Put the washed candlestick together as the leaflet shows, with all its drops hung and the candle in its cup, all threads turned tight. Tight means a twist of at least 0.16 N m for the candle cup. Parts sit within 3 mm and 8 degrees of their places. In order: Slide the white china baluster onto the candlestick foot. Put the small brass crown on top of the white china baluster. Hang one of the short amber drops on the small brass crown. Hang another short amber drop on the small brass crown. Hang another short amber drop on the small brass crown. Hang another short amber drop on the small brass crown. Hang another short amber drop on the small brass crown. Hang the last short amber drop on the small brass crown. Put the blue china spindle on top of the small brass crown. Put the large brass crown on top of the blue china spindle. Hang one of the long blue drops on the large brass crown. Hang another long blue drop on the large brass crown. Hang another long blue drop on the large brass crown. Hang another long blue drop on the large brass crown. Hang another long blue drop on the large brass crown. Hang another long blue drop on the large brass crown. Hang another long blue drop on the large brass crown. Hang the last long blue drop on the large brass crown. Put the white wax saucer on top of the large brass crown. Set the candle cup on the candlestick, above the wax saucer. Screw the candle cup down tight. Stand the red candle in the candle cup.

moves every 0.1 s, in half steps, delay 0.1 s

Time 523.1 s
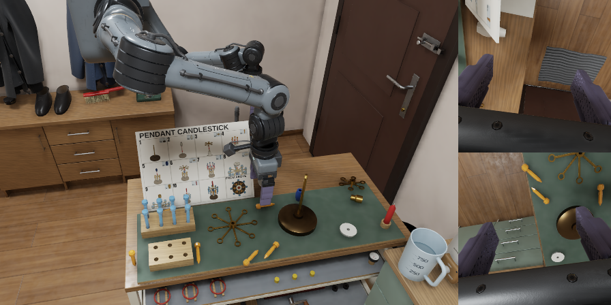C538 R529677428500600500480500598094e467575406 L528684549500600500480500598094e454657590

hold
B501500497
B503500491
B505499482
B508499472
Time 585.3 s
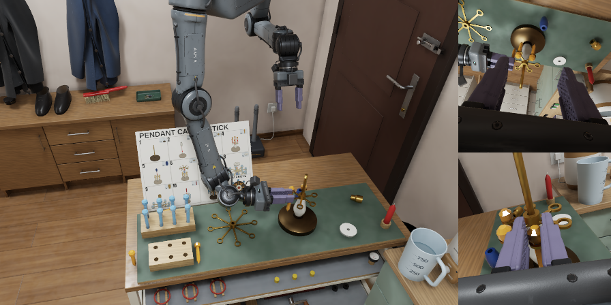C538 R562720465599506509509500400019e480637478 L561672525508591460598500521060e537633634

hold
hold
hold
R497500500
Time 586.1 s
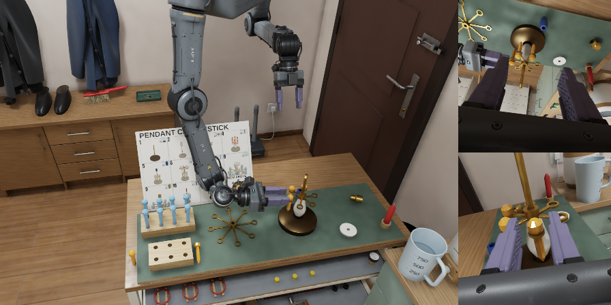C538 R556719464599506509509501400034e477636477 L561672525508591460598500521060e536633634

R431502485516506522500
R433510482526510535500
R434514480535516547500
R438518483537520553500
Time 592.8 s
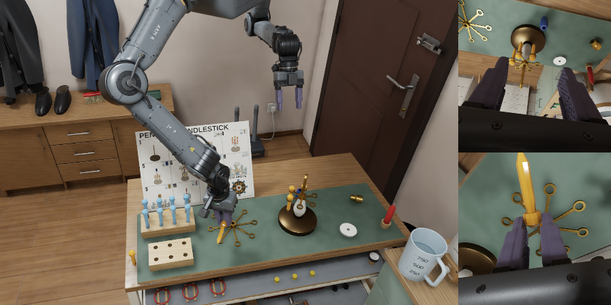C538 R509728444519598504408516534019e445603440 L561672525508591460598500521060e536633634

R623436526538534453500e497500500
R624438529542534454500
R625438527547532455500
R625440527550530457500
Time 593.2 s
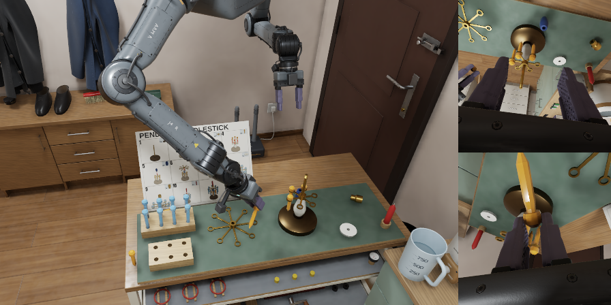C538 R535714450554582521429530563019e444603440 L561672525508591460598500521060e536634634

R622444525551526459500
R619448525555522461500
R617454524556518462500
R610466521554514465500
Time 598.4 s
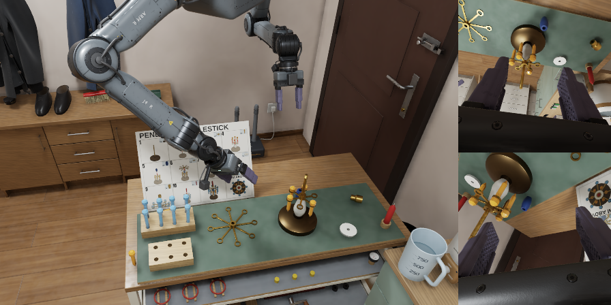C538 R515703465555581520421542544094e429589441 L561672525508591460598500521060e536634634

R368538518469470527500
R369538521471470528500
R365536523473470529500
R365534523475468529500
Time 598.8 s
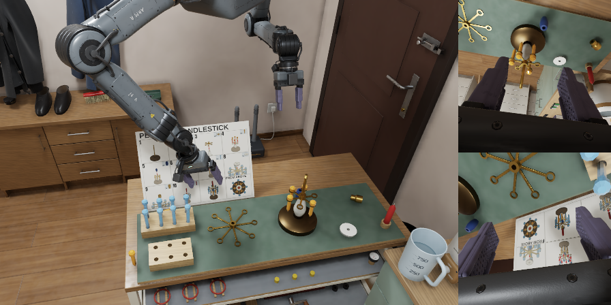C538 R486712470533594509406531514094e426583441 L561672525508591460598500521060e536634634

R369530521479468532500
R376528521481470531500e488510519
R404522518488478526500
R439514511491486518500
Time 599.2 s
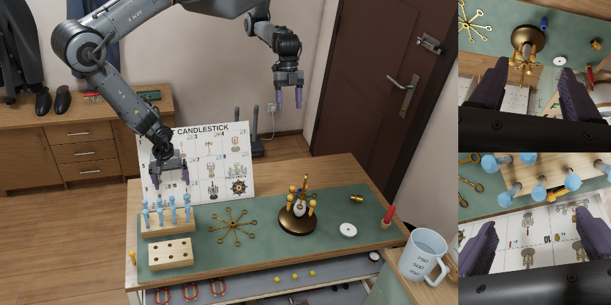C538 R457718475509600498401509487094e423583445 L561672525508591460598500521060e536634634

R471508505496492509500
hold
R500500497
hold
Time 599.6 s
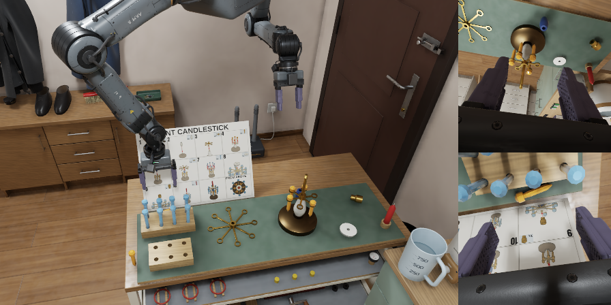C538 R448720476501600495402500479094e422585448 L561672525508591460598500521060e536634634

R500502500
R503518500
R503536500
R504550501502498501500
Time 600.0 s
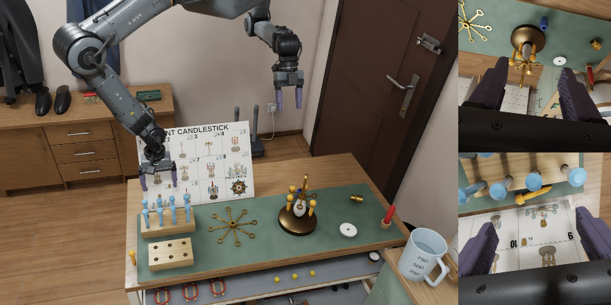C538 R449723476501600495402500479094e422586448 L561672525508591460598500521060e536634634

R503558500
R502564497
R501564498
R502562497
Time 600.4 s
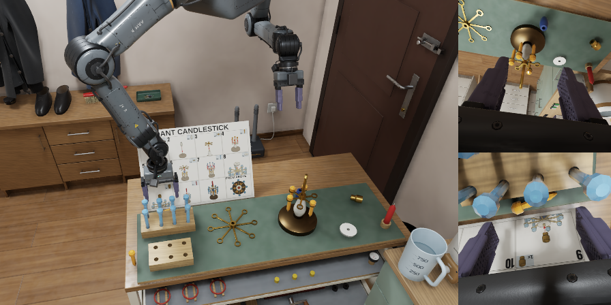C538 R449737476501600495402500479094e423596455 L561672525508591460598500521060e537634634

R501562496
R500556497
R500546500
R501534498
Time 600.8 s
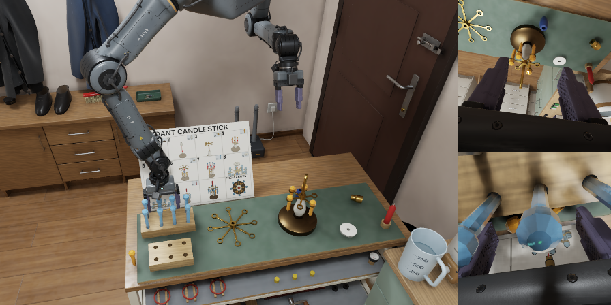C538 R449750475501600495402500479094e427607463 L561672525509591460598500521060e537634634

R500524497
R500512497
hold
hold
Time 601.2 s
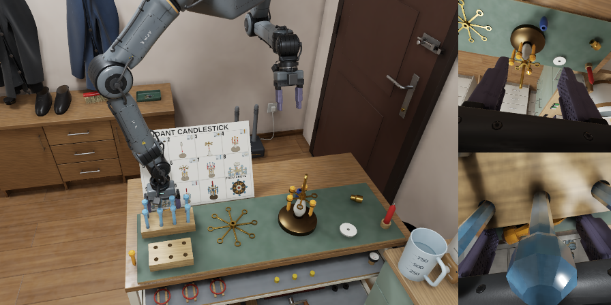C538 R449754475501600495402500479094e429611466 L561672525508591460598500521060e537634634

R499500502500500500479
hold
hold
hold
hold
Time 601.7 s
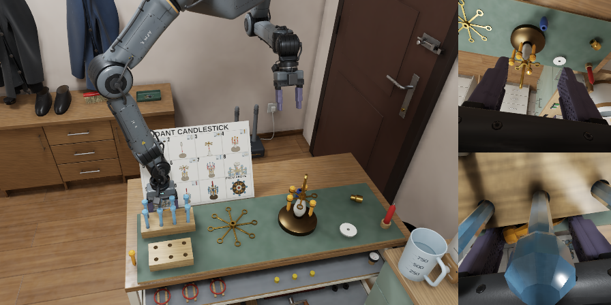C538 R449754475501600495402500479076e429611466 L561672525508591460598500521060e536634634

R500498500500500500495
hold
R501500498
hold
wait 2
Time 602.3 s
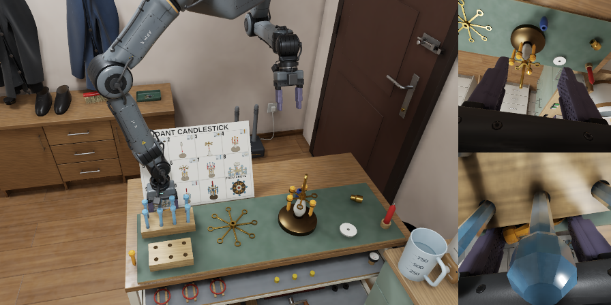C538 R449754475501600495402500479075e429611465 L561672525508591460598500521060e536634634

R499484502
R499468502
R497458500
R500450503
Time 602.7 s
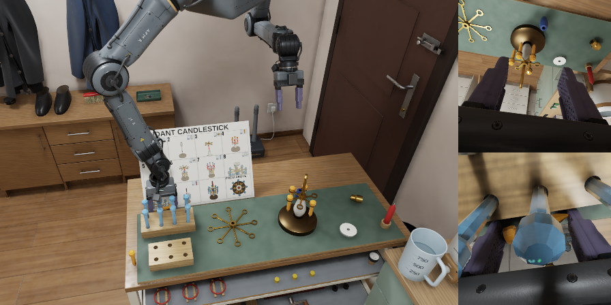C538 R449749475501600495402500479075e428609464 L561672525508591460598500521060e536634634

R500442503
R499436502
R498422503
R499410504
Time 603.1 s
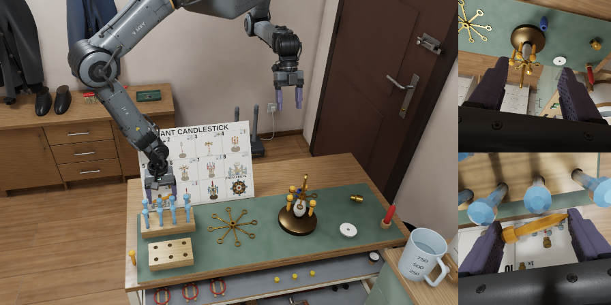C538 R449736476501600495402500479075e423599457 L561672525508591460598500521060e536634634

R506414499498500499500
R517428488
R542452461497500498500e527464448
R569474432494500498500
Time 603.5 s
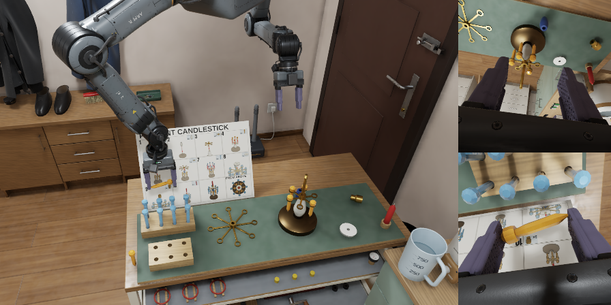C538 R451718474501600495402500479075e423585446 L561672525508591460598500521060e536634634

R588496416492500497500
R594512413492500497500
R593524410492502497500
R593532410492502497500
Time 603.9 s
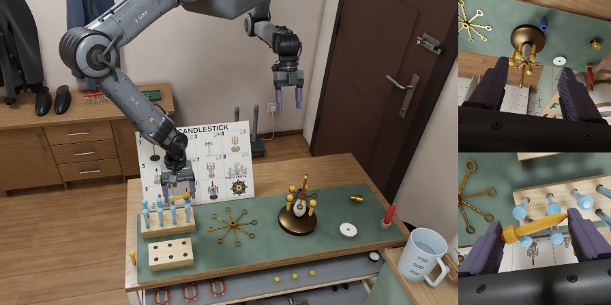C538 R471718456504599489402501479075e430584439 L561672525508591460598500521060e537634634

R591540413494500498500
R588546416494500498500
R583556420492502497500
R573566430492500497500
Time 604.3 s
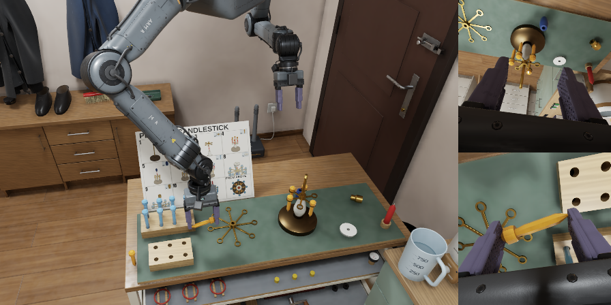C538 R490728436506598484402502479075e436597441 L561672525509591460598500521060e537634634

R549576455
R524578478
R506572492
R500560497
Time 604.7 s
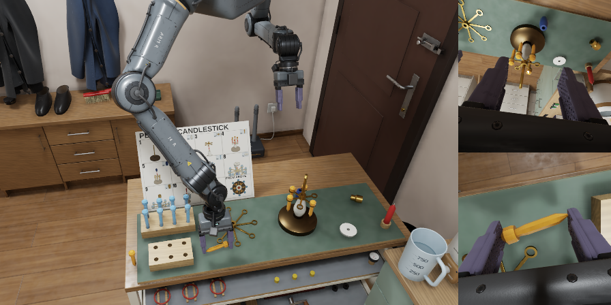C538 R500746427507598481402503479075e450616449 L561672525509591460598500521060e537634634

R498542499
R499526502
R499512502
R500504500
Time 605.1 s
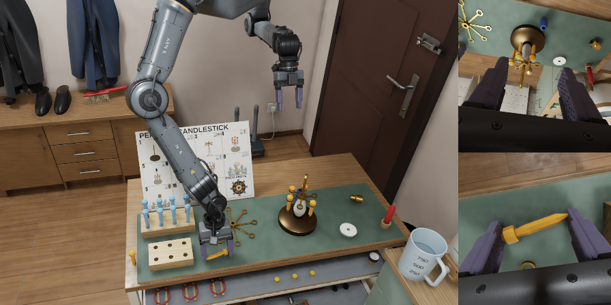C538 R499753427507598481402503479075e454620452 L561672525508591460598500521060e537634634

hold
hold
R500500500500500500515
hold
hold
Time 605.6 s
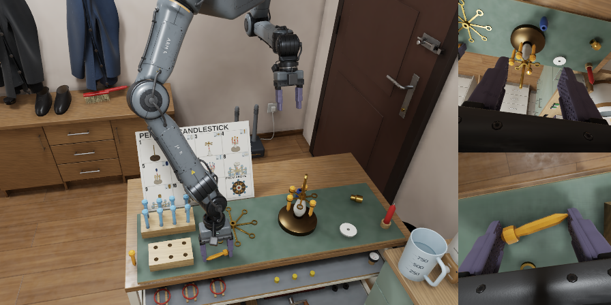C538 R499753427507598481402503479075e455620452 L561672525508591460598500521060e536634634

hold
hold
hold
R499496502
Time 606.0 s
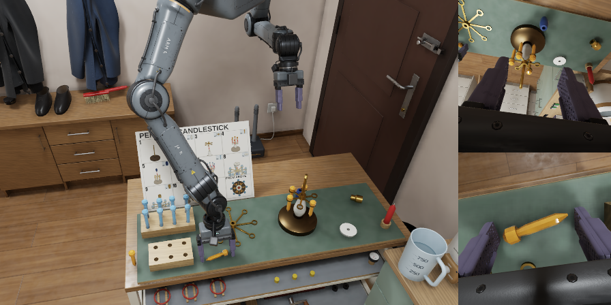C538 R499753427507598481402503479090e455620452 L561672525508591460598500521060e536634634

R499478504
R497460508499500502460
R496452509499496502460
R498454509500490503460
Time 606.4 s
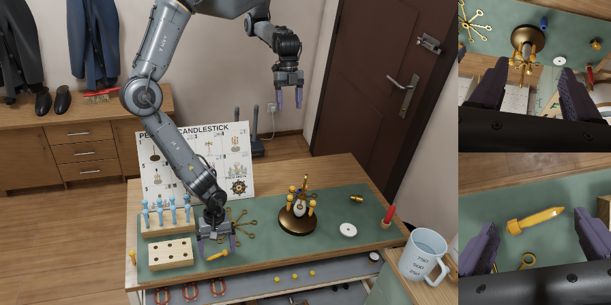C538 R499747429506598480402502479090e451617450 L561672525508591460598500521060e536634634

R502464507501472508460
R506476505502452514468
R512484504502438517500
R513488502504432518500
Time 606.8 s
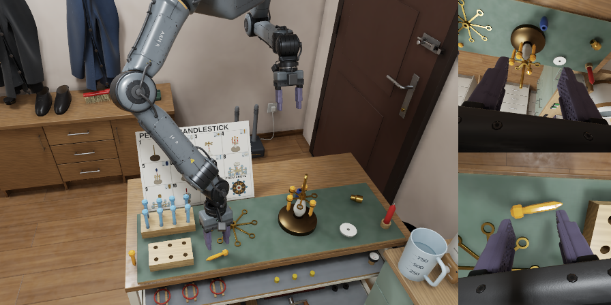C538 R500740430504598482412495453050e449611444 L561672525508591460598500521060e536634634

R512490504506430519500
R513490502506430519500
R513490502507430518500
R513490502510428517500
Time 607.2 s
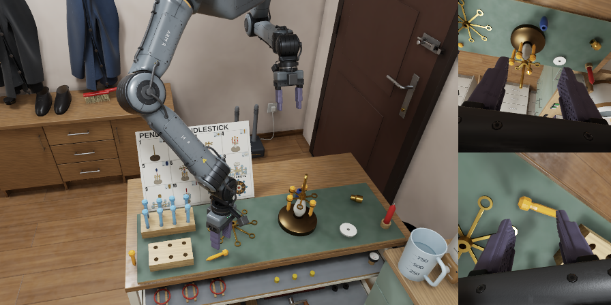C538 R503738431498599487450487414043e455609439 L561672525508591460598500521060e537634634

R516490502511428516500
R519490502512430514500
R518488503512432514500e530500490
R519486502510436513500
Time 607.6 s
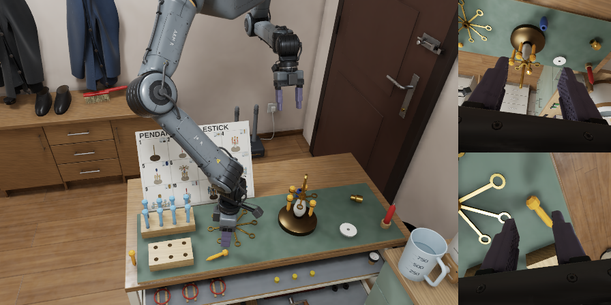C538 R506735431492599492503492400041e462607435 L561672525509591460598500521060e537634634

R520486503510450510500
R520488503508466506500
R510492503503484502500
hold
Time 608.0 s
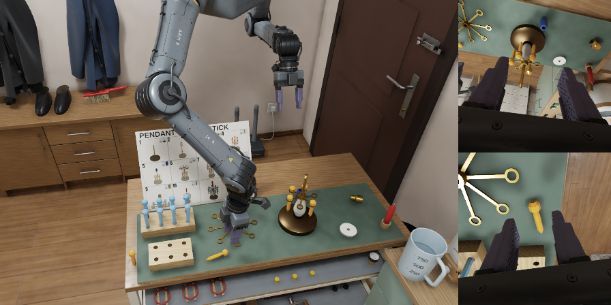C538 R510733432488599495537499407041e467607433 L561672525509591460598500521060e537634634

R499500502500500500500
hold
R500504500
R498518499
R496536499502498501500
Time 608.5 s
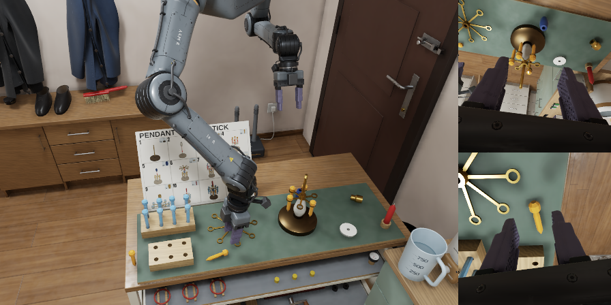C538 R510733432488599495537499407041e468607433 L561672525508591460598500521060e536634634

R493556500
R491568498499498502500
R491562498
R494550498
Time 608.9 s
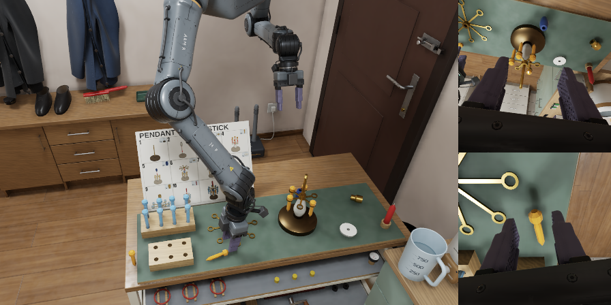C538 R509744431487599495538500408041e473614438 L561672525508591460598500521060e537634634

R495536496
R497526498
R498514499
hold
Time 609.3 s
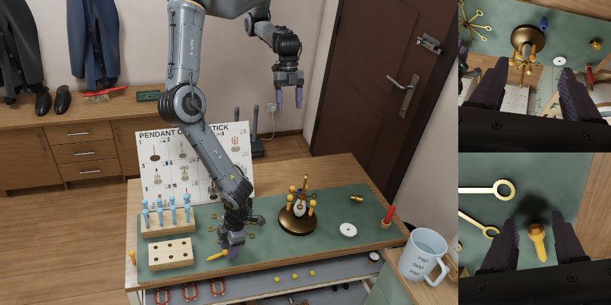C538 R508753431487599495539500408041e479619443 L561672525509591460598500521060e537634634

hold
R498498499500500500469
hold
R500500500
